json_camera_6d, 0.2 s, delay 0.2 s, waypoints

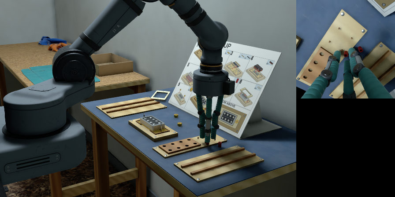R 180 112 1137, 0 95 31, 94 -11 32, 22. Base. Camera 493, -1 -95 -31
{"arm": {"position": [0.180, 0.112, 1.137], "rotation": [-0.334, -0.287, 0.898, 0.943, -0.105, 0.317], "gripper": 0.022}, "base": [0.000, 0.000, 0.000]}

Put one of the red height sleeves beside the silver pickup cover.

{"arm": {"position": [0.181, 0.119, 1.139], "rotation": [-0.342, -0.288, 0.895, 0.940, -0.101, 0.326], "gripper": 0.022}, "base": [0.000, 0.000, 0.001]}
